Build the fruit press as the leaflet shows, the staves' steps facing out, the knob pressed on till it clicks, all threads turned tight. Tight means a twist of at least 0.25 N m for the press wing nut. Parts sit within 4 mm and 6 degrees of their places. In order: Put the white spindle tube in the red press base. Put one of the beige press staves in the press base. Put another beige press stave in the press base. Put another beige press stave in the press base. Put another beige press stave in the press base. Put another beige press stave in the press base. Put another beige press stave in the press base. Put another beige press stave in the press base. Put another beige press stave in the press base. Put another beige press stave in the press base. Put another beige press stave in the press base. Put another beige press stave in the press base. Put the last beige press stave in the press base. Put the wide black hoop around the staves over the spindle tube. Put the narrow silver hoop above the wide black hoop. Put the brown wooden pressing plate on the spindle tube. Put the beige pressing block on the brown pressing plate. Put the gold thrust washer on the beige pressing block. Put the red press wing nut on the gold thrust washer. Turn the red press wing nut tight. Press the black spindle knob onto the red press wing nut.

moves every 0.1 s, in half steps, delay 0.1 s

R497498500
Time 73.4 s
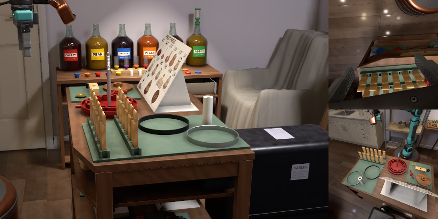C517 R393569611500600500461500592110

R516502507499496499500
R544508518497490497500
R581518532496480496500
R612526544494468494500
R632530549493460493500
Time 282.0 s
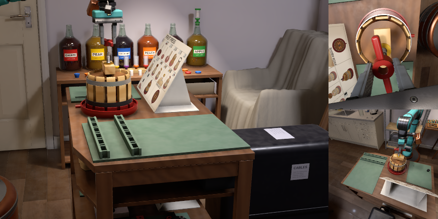C517 R444580718500600500410500456035

R497520500
R496514501
hold
R497498500500498500500
hold
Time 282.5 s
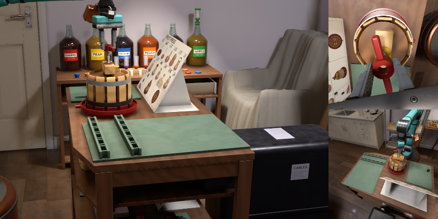C517 R444584717500600500413500451035

hold
hold
R497498503
R497502503499500499500
R496506504
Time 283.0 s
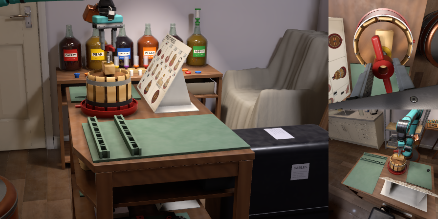C517 R444585718500600500414500450035

R497508503
R497510503
R499510501
R497510500
R497508500
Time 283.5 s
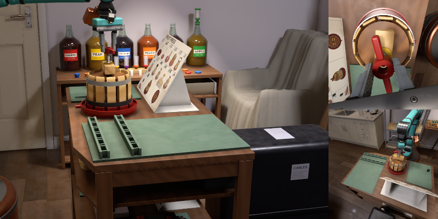C517 R444588718500600500414500450035

R497508500
R497508500
R497508500
R497508500
R497508503
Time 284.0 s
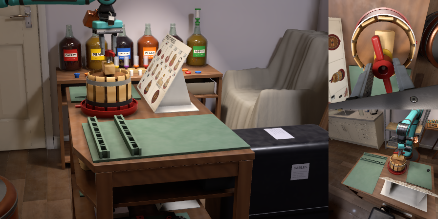C517 R444590718500600500414500450035

R499510501
R499510501
R497510500
R497508500
R497508500
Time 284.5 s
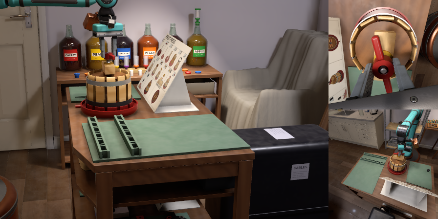C517 R444593718500600500414500450035

R497506500
hold
hold
R499502501500538500500
R499502501500578500500
R499502501500614500500
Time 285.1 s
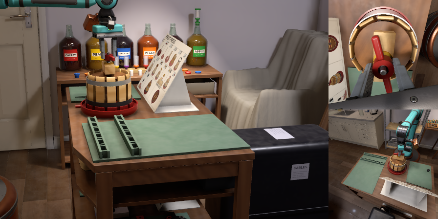C517 R444594718500600500409500459035

R497502500500630500500
R497502500500638500500
R497502500500640500500
R497502500500642500500
R497502500500640500500
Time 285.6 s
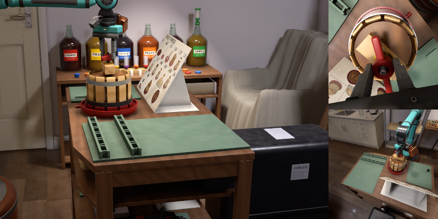C517 R444594718500600500415500552035

R497502500500630500500
R499504501500612500540
R499504501500574500540
R497502500499538499540
R497496500499512499540
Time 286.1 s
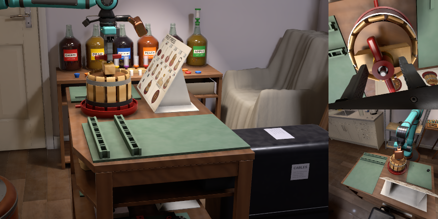C517 R444595718500600500479500598078

R497496500499502499524
R499496501500500500500
R493496504
R467490516
R439486533
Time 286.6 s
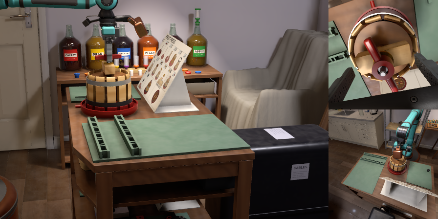C517 R444594718500600500482500598110

R424486554
R427490574
R455496591
R487498598
R528500590
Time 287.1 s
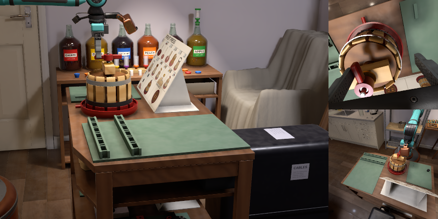C517 R431593732500600499482501598110

R559500573
R583500538
R592500501
R582498460
R562498429
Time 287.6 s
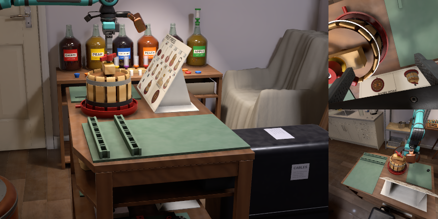C517 R446593742500600499482501598110

R525498409
R490498405
R450498419
R422498442
R407498480
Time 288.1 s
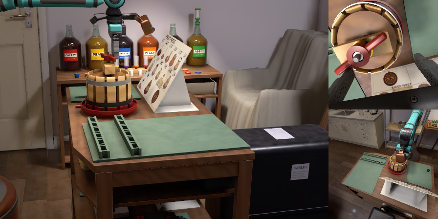C517 R447593724500600500482500598110

R405498518
R424498557
R449498582
R489500593
R524500592
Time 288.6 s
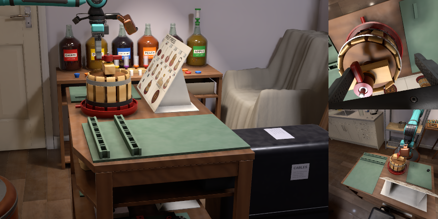C517 R432594732500600500482501598110

R561500569
R583500541
R592498499
R586498462
R559498426
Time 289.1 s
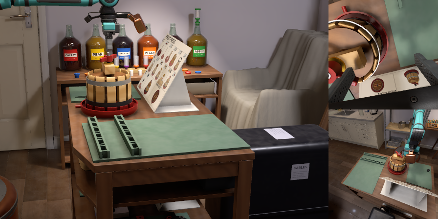C517 R446594742500600499482501598110

R527498408
R484498405
R449498418
R419498448
R405498482
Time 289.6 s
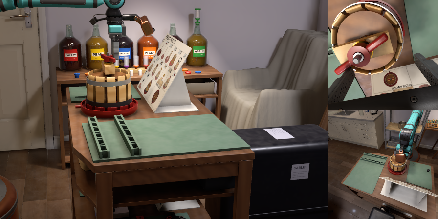C517 R447594724500600500482500598110

R407498523
R421500557
R453500583
R490500595
R531500588
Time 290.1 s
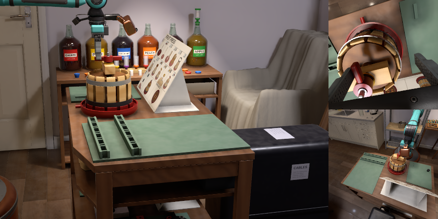C517 R431594732500600500482501598110

R562500571
R583498535
R592498499
R582498458
R561498428
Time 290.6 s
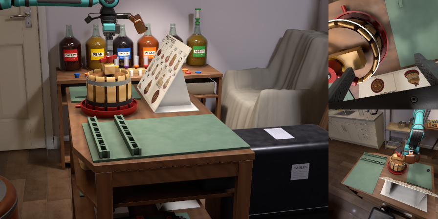C517 R446595742500600499482501598110

R523498409
R487498405
R446498421
R419498445
R404498486
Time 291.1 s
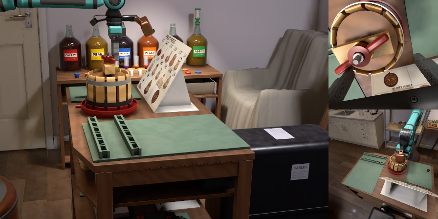C517 R447595724500600500482500598110

R405498521
R425500561
R452500585
R493500595
R530500589
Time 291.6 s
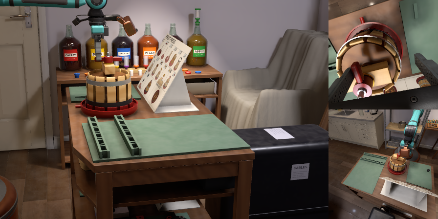C517 R431595732500600499482501598110

R564500566
R586498538
R600498504
R607498480
R605498474
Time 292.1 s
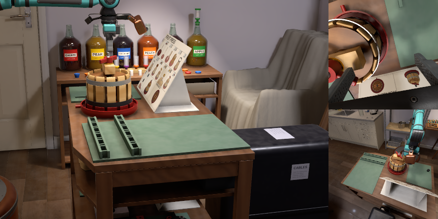C517 R447595742500600499482501598110

R596498474
R566498453
R531498421
R480496401
R439494400500500497460
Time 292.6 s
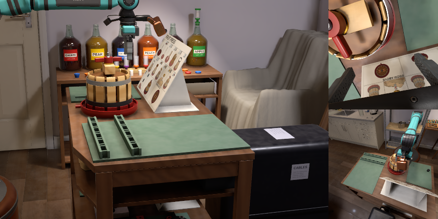C517 R463596732500600500482500598110

R411496422499500499460
R404498446499500499460
R424498472500500500476
R448498487
R473498496
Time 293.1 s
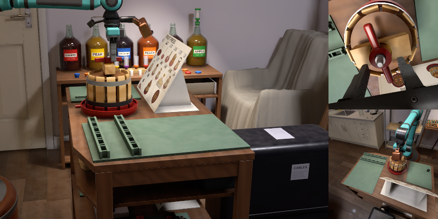C517 R446595718501600500482500598052

hold
hold
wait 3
R497498503
hold
hold
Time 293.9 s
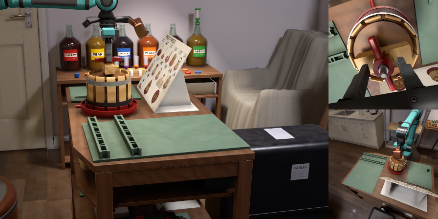C517 R444596718500600500482500598052

R496496501
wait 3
R499498499
R499498499500500500460
R499498499500500500460
R500498500500500500460
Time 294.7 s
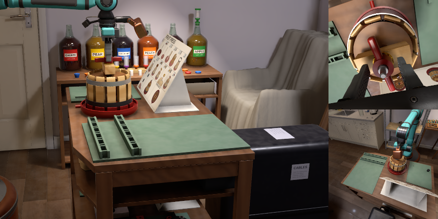C517 R444595718500600500482500598039

R497498500500500500490
R497498500500500500490
R497498500500500500490
R497498500500506500500
R497498500500534500500
R499498499500566500500
R499498499500590500500
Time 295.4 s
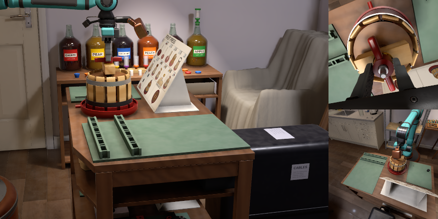C517 R444595718500600500499500600035

R499498499500598500500
R499498501500600500500
R499498501500602500500
R497498500500602500500
R499498499500600500500
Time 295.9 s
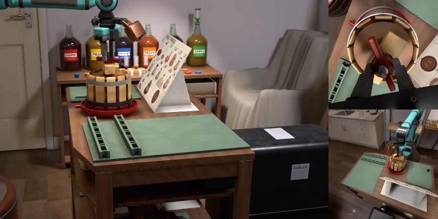C517 R444596718500600500567500574035

R499498499500594500500
R499498499500588500500
R499498499500578500500
R499498499500568500500
R499498499500562500500
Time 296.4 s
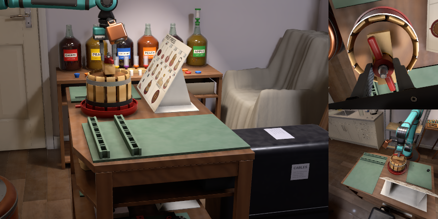C517 R444596718500600500598500520035

R497498500500556500500
R499498501500540500500
hold
hold
hold
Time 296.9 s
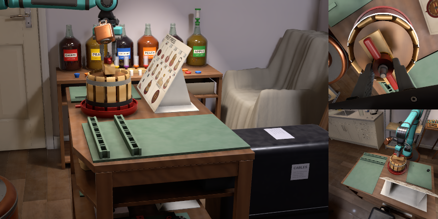C517 R444596718500600500600500495035

hold
R499498501500504500516
hold
hold
hold
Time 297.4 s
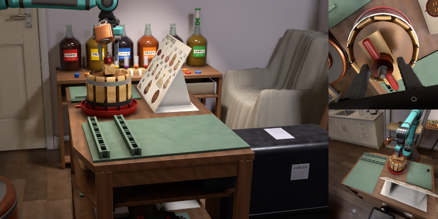C517 R444596718500600500600500493051

R497484500
R497464500
R496444504
R492432511499498499500
R486444525499496499500
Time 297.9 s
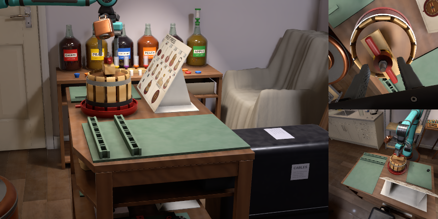C517 R444588718500600500600500493051

R479472547500492500500
R468506572500490500500
R458532596500486500500
R449546613500480500500
R446552622500476500500
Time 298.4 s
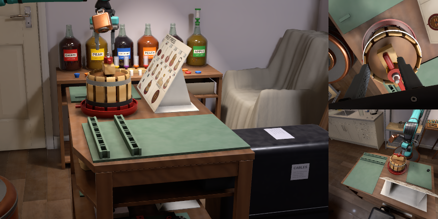C517 R438589734500600499600500502051

R445556623501474501500
R446556624503472500500
R445556623503470500500
R444556624501470499500
R444556624500470500495
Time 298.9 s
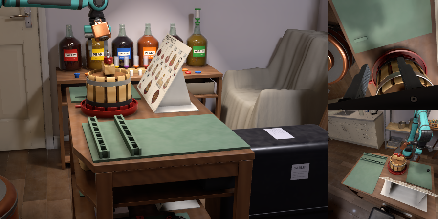C517 R427602760500600499597500522051

R446554624500470500500
R446556624501470501500
R446556624501472501500
R449562619503474500500
R453572609503476500500
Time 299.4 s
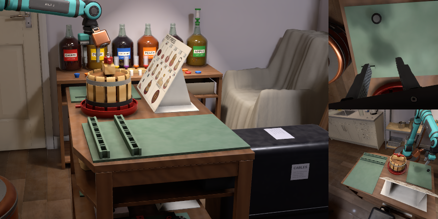C517 R415614787500600499590500543046

R460584588503478500500
R472598562500482500500
R483594537500486500500
R492580517
R496550504503496500500
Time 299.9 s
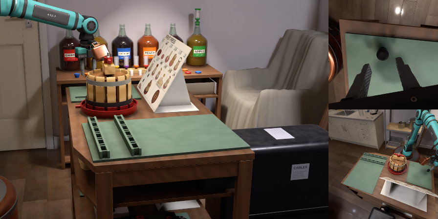C517 R410634801500600499584500554046

R499526499
hold
R499500499500500500500
hold
hold
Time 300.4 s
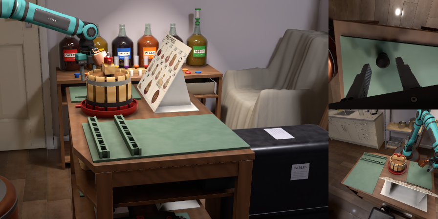C517 R410637801500600500584500554046

hold
hold
R500498497
R501498496
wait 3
R497506497
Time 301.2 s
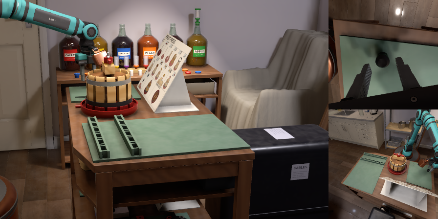C517 R410637800500600500584500554046

R496518499
R496528499
R497532497
R499528499
R499522499500500500460
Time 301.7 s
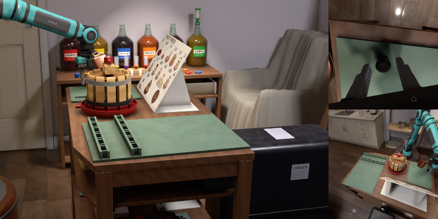C517 R410643800500600500584500554046

R499512499500500500460
R499504499500500500460
R500500497501500499473
hold
hold
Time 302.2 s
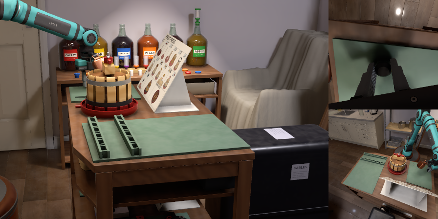C517 R410644800500600500584500554026

R500494497
R500468497500500500500
R501434493500502500500
R508396475500506500500
R518378450500510500500
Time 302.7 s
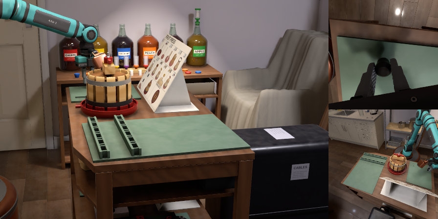C517 R410636799500600500585500553026

R531380421500516500500
R541392397500518500500
R548406381500520500500
R551412376500522500500
R551414373500524500500
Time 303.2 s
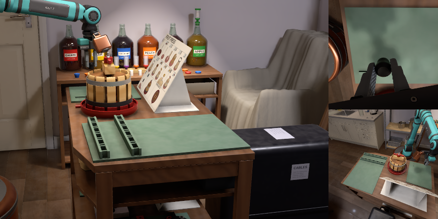C517 R419613779500600501591499542026

R552416371499526501500
R552416371497526500500
R552418371497526500500
R552418371499524499500
R552416371499524499500
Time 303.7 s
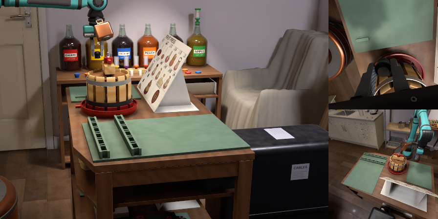C517 R430596751500600501597500524026

R554416373499522499500
R552418374497522500500
R549424380499518501500
R545434390500516500500
R534464415500512500500
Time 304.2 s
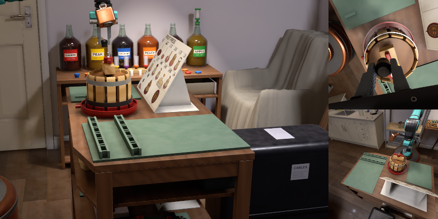C517 R441579725500600501600500509026

R523494443499508499500
R510518470
R503524489
R499524496
R500522500
